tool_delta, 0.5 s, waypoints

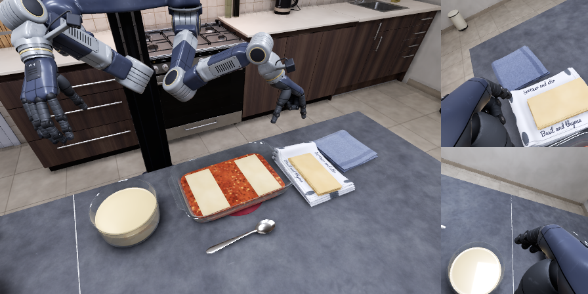R -332 325 474, 26 97 4, 10 1 -99, 96, tips 15 -12 123, 21 106 124, 4 106 125, -13 107 122, -28 104 102. L 219 453 669, 1 95 -31, -91 -12 -39, 72, tips 15 12 123, 16 -105 124, 6 -43 74, -10 -40 67, -22 -39 60. Camera 644, 0 65 76, 100 0 0

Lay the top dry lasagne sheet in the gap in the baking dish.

R500500500500500500500 L558427607507507509499t500500500i500500500m500500500r500500500l501500500
